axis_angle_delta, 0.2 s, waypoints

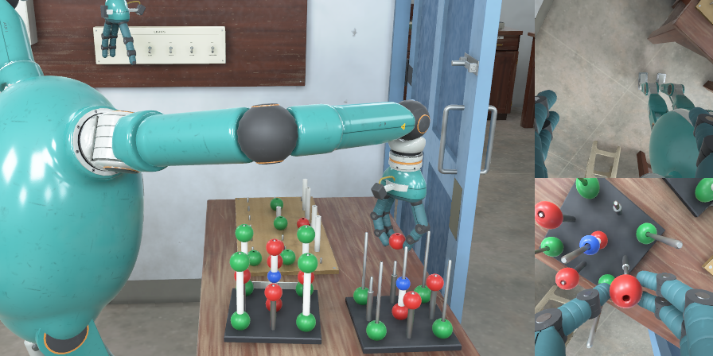R 426 -566 140, 0 0 -100, -11 99 0, 23, tips 0 -20 145, 12 20 147, -12 20 146. L 295 326 389, 0 0 -100, 0 -100 0, 126, tips 0 75 145, 12 -74 147, -12 -74 147. Base. Camera -439 -1275 657, 58 74 -34, 79 -61 1

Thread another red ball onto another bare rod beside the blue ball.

right position: -0.1 0.1 -2.7; rotation: 0.24 -0.91 0.34 0.1; gripper: 0.8; thumb: 0.0 0.8 -0.3; index: 0.0 -0.8 -0.2; middle: 0.0 -0.5 -0.1
left position: 0.0 0.0 0.0
base: 0.0 0.0 0.0
